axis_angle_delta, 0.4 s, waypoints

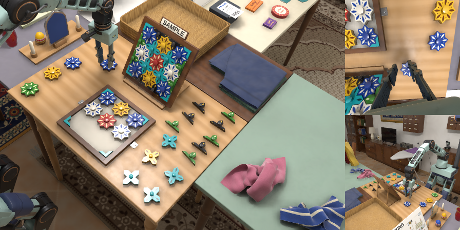R 649 -5 79, 0 0 -100, -19 98 0, 36. Base. Camera -37 -828 1142, 50 33 -80, 65 -75 9

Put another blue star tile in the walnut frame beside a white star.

position: 3.8 2.5 -1.5; rotation: -0.26 -0.53 -0.81 0.6
base: 0.0 0.0 0.0
